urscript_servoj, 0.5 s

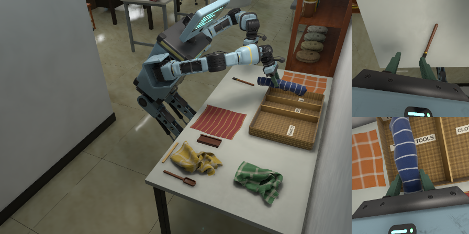R joints 142 -3 -106 57 90 -71 61, 693 32 932, 47 0 -88, 0 -100 0, 46. L joints 155 56 -103 114 110 -95 43, 455 271 963, 0 0 -100, -25 -97 0, 50. Torso joints 298. Base. Camera 904 -1526 1825, -41 69 -60, 88 47 -7
servoj([2.4720, -0.0470, -1.8564, 0.9918, 1.5636, -1.2360, 1.0650]) # right
rq_move(148) # right
servoj([2.6970, 0.9827, -1.7910, 1.9954, 1.9267, -1.6567, 0.7433]) # left
rq_move(140) # left
set_torso([0.298])
set_base([0.000, 0.000, 0.0000])

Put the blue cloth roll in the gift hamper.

servoj([2.4734, -0.0463, -1.8570, 0.9965, 1.5613, -1.2356, 1.0696]) # right
rq_move(171) # right
servoj([2.6973, 0.9855, -1.7909, 1.9966, 1.9265, -1.6572, 0.7422]) # left
set_base([0.016, 0.007, 0.0000])
